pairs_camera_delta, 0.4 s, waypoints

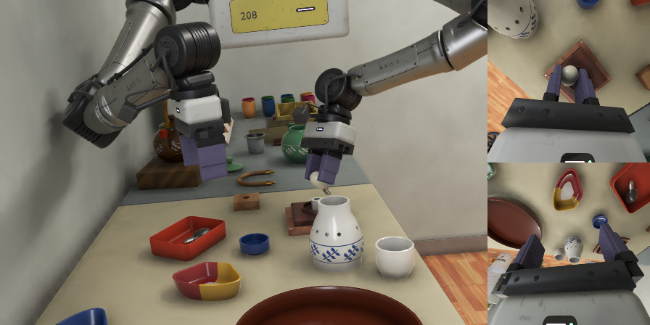R -61 1 853, 12 96 25, -33 -20 92, 94. L 148 26 1085, -23 97 -10, -59 -5 80, 25. Base. Camera 424, -10 -96 -26

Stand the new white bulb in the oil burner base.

L: position x=+1 y=-11 z=+23 rotation rx=-9.9 ry=-4.8 rz=+14.2 grip=-4
